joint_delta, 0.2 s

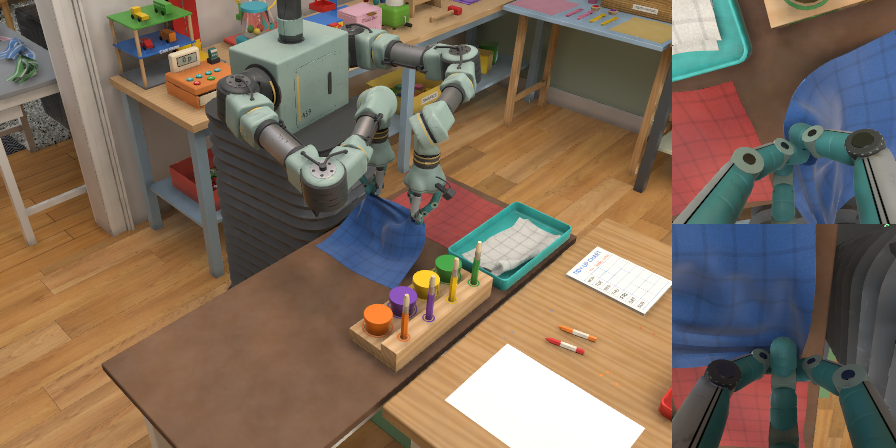R joints 80 19 -78 130 -138 130 100, 324 -54 107, 0 0 -100, -80 60 0, 9, tips 0 -4 144, 0 9 142, 21 -13 130. L joints 96 2 -98 82 -113 99 -32, 483 -79 107, 1 0 -100, 16 -99 0, 11, tips 0 13 143, -13 8 137, -9 -6 143. Torso joints 260. Base. Camera 1139 -1188 1009, -52 62 -59, 77 63 -1

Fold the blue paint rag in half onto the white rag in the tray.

R536496533496542523494508t500514490i485483486m500500500 L535497511491523526480498t500488494i490506489m518511488
